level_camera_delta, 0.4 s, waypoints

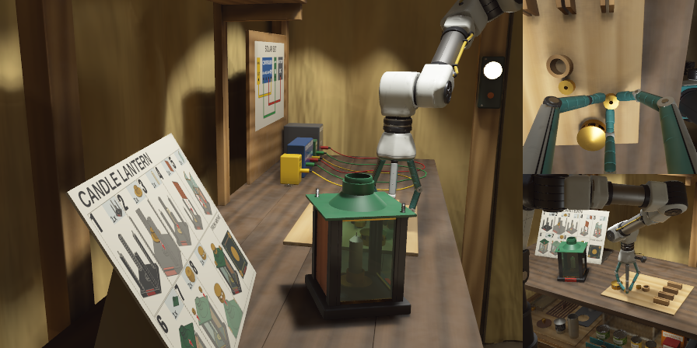R 289 366 1149, 0 100 0, 67 0 -74, 20, tips 0 -14 199, 15 9 199, -14 9 199. Camera 402, 0 22 98, 100 0 0

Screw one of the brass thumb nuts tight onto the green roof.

R482424412500451499485t500509497i487492495m511493496
